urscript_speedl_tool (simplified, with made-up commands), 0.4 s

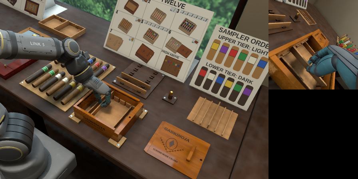R -61 613 540, 4 100 -1, 90 -4 -44, 0, tips 12 32 104, 20 45 105, 5 43 105. Base. Camera 656, 6 71 71, 100 -8 0

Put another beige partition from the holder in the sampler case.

speedl(in_tool([0.000, 0.000, 0.003, 0.00, 0.00, 0.00]), a=5)
rq_move(255)
set_thumb([0.000, 0.000, 0.000])
set_index([0.000, 0.000, 0.000])
set_middle([0.000, 0.000, 0.000])
set_base([0.000, 0.000, 0.000])
